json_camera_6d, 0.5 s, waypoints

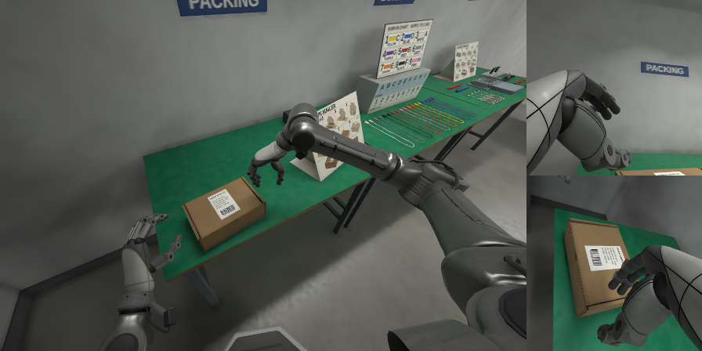R 16 22 636, 10 75 66, -99 0 15, 54, tips 13 16 134, 25 85 135, 7 86 135, -12 86 131. L -243 140 497, 24 -41 88, 50 83 25, 53, tips 13 -16 134, 25 -85 135, 7 -85 135, -12 -86 131. Base. Head -8 45. Camera 1450, 0 -71 -71
{"right": {"position": [0.016, 0.022, 0.636], "rotation": [-0.111, 0.666, -0.738, -0.988, 0.003, 0.151], "gripper": 0.054, "thumb": [0.013, 0.016, 0.134], "index": [0.025, 0.085, 0.135], "middle": [0.007, 0.086, 0.135], "ring": [-0.012, 0.086, 0.131]}, "left": {"position": [-0.243, 0.140, 0.497], "rotation": [0.831, -0.387, -0.400, 0.504, 0.828, 0.246], "gripper": 0.053, "thumb": [0.013, -0.016, 0.134], "index": [0.025, -0.085, 0.135], "middle": [0.007, -0.085, 0.135], "ring": [-0.012, -0.086, 0.131]}, "base": [0.000, 0.000, 0.000], "head": [-0.141, 0.784]}

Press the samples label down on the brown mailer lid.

{"right": {"position": [0.073, 0.018, 0.641], "rotation": [-0.541, 0.585, -0.604, -0.840, -0.345, 0.418], "gripper": 0.054, "thumb": [0.012, 0.016, 0.135], "index": [0.025, 0.086, 0.135], "middle": [0.007, 0.086, 0.135], "ring": [-0.012, 0.086, 0.131]}, "left": {"position": [-0.243, 0.139, 0.497], "rotation": [0.831, -0.387, -0.398, 0.504, 0.828, 0.247], "gripper": 0.053, "thumb": [0.013, -0.017, 0.134], "index": [0.025, -0.085, 0.135], "middle": [0.007, -0.085, 0.135], "ring": [-0.012, -0.086, 0.131]}, "base": [0.000, 0.000, 0.000], "head": [-0.140, 0.784]}
